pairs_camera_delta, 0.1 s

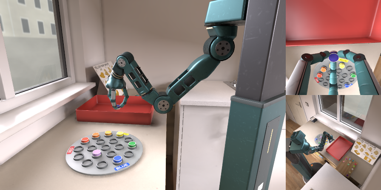R -132 53 921, 1 96 28, 77 18 -62, 25, tips 0 -20 152, 19 11 152, -17 10 152. Base. Camera 1239, -1 -96 -27

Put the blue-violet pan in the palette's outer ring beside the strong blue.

position x=-9 y=+17 z=-57 rotation rx=+0.0 ry=-7.7 rz=-2.2 grip=-15 thumb thumb_x=+0 thumb_y=+11 thumb_z=-4 index index_x=-13 index_y=-7 index_z=-7 middle middle_x=+13 middle_y=-7 middle_z=-7 | base forward=+0 left=+0 turn_left=+0.0
